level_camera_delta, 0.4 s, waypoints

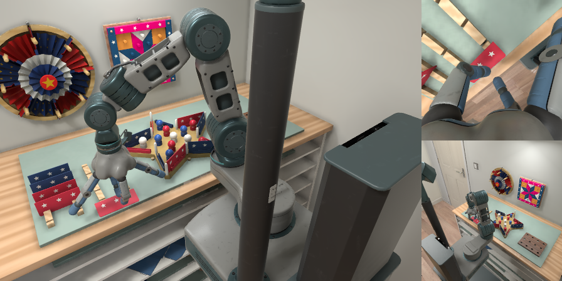R -252 572 602, 0 100 0, 56 0 -83, 14, tips 0 -16 157, 125 0 137, 0 17 158, -124 0 138. Base. Camera 630, -1 55 84, 100 1 0

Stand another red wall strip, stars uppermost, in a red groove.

R479510513500500500536t500481500i500500500m500518499r500500500 B500500500
